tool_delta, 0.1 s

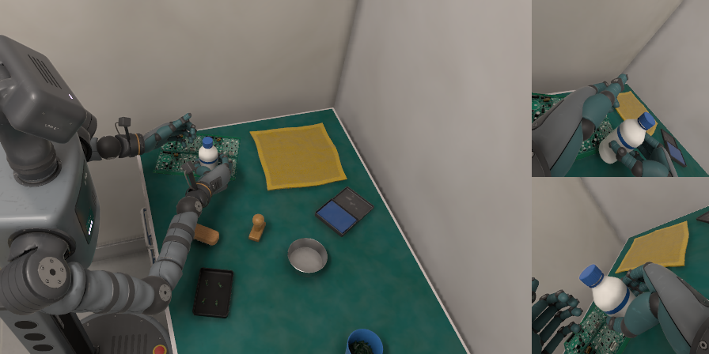R -92 1053 928, -33 35 88, 94 0 35, 43, tips 15 17 124, 21 73 125, 4 75 125, -12 76 122, -28 71 109. L -135 1005 937, 94 25 -23, -24 0 -97, 0, tips 64 -97 79, 23 -81 105, 5 -84 111, -13 -80 108, -32 -71 94. Camera 1143, 5 77 64, 100 -7 0

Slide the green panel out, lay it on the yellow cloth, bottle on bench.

R500500500500500500485t500529493i500485497m501490497r500496499l500500500 L497500499500500501500t497499500i500500500m500500500r500502498l501502498
